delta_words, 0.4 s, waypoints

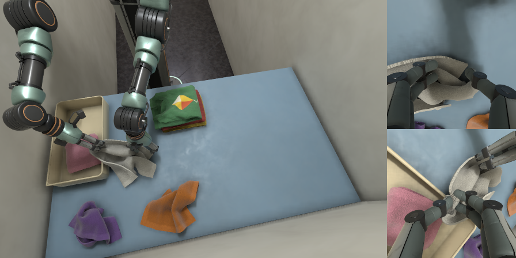R -363 654 226, 39 92 -1, 79 -34 -52, 0, tips 0 -5 145, 12 11 146, -12 12 146. L -201 718 222, -5 99 -9, 97 3 -22, 44, tips 0 31 146, 12 -30 147, -12 -30 147. Base. Camera 760, 0 92 40, 100 0 0

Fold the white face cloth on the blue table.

R up 1t500527482i500477488m500478489 L left 2 down 23 away 2 tipaway 1 ccw 1 close 1t500500500i500500501m500500500 B500500500
